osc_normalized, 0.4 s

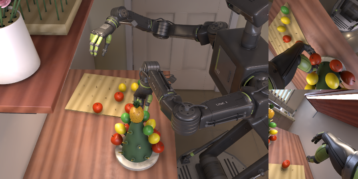R 612 -201 295, 38 43 -82, 53 63 57, 58, tips 15 10 124, 23 83 126, 6 83 126, -10 41 66, -22 39 59. L 450 23 96, 26 62 -74, 2 76 65, 40, tips 15 -18 124, 24 -73 125, 6 -73 125, -10 -42 56, -22 -42 51. Base. Camera 623 878 1015, -11 -74 -66, -99 17 -2

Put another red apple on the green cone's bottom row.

[-0.001, 0.001, -0.001, 0.000, 0.000, 0.000, -0.22, 0.000, 0.000, 0.000, 0.000, 0.000, 0.000, 0.000, 0.000, 0.000, 0.000, 0.000, 0.000, 0.000, 0.000, 0.000, 0.024, 0.042, -0.012, 0.039, -0.015, -0.014, 0.46, 0.000, 0.000, 0.000, 0.000, 0.000, 0.000, 0.000, 0.000, 0.000, 0.000, 0.000, 0.000, 0.000, 0.000, 0.000, 0.000, 0.000, 0.000]
